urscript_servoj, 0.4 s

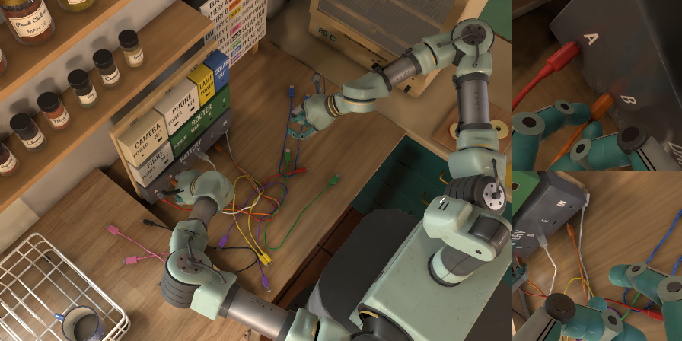R joints 117 56 -124 128 -135 54 46, 520 -209 169, 58 27 -77, -69 -33 -64, 31, tips 0 28 103, 18 10 147, -18 11 147. L joints 95 19 -119 88 -147 63 73, 672 95 54, 63 -1 -77, 77 -2 63, 20, tips 0 -28 99, 9 -10 145, -9 -10 146. Torso joints 384. Base. Camera 148 435 1333, 27 -36 -89, -77 -64 2
servoj([2.0354, 0.9737, -2.1644, 2.2271, -2.3603, 0.9394, 0.8090]) # right
rq_move(199) # right
set_thumb([0.000, 0.028, 0.103]) # right
set_index([0.018, 0.010, 0.147]) # right
set_middle([-0.018, 0.011, 0.147]) # right
servoj([1.6516, 0.3400, -2.0807, 1.5386, -2.5611, 1.0945, 1.2784]) # left
rq_move(219) # left
set_thumb([0.000, -0.028, 0.099]) # left
set_index([0.009, -0.010, 0.145]) # left
set_middle([-0.009, -0.010, 0.146]) # left
set_torso([0.384])
set_base([0.000, 0.000, 0.0000])

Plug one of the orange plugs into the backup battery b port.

servoj([2.0399, 0.9786, -2.1643, 2.2385, -2.3672, 0.9462, 0.8135]) # right
set_thumb([0.000, 0.028, 0.102]) # right
set_index([0.018, 0.010, 0.146]) # right
set_middle([-0.017, 0.011, 0.147]) # right
servoj([1.6598, 0.3505, -2.1012, 1.5969, -2.6233, 1.1183, 1.3417]) # left
rq_move(255) # left
set_thumb([0.000, -0.028, 0.100]) # left
set_index([-0.004, 0.001, 0.138]) # left
set_middle([0.004, 0.000, 0.138]) # left
set_base([0.000, 0.000, -0.0003])
